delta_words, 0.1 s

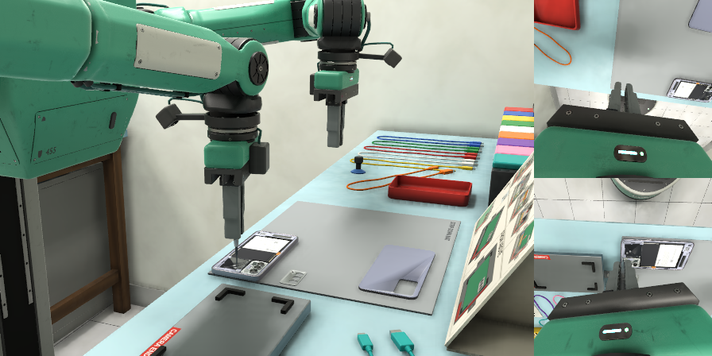R -43 266 736, 0 100 0, 17 0 99, 8. L 120 206 1019, 0 100 1, -40 0 -92, 8. Base. Camera 337, 0 26 97, 100 0 0

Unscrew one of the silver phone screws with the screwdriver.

R right 1 away 2 cw 30 close 8 L right 0 open 1 B500500500
